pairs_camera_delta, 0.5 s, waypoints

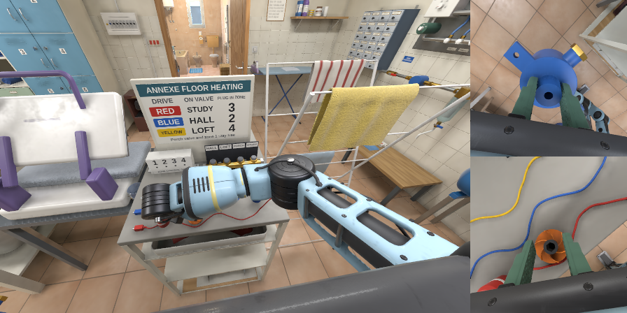R -145 188 565, 17 40 90, 93 23 -27, 38. L -573 353 319, 0 76 65, 80 -39 46, 31. Base. Head -8 40. Camera 567, 0 -77 -64

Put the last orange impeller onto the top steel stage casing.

R: position x=+0 y=+14 z=+12 rotation rx=+0.0 ry=+0.8 rz=+0.6 grip=-38 | L: position x=+0 y=-1 z=-1 grip=-31 | base forward=+0 left=+0 turn_left=+0.0
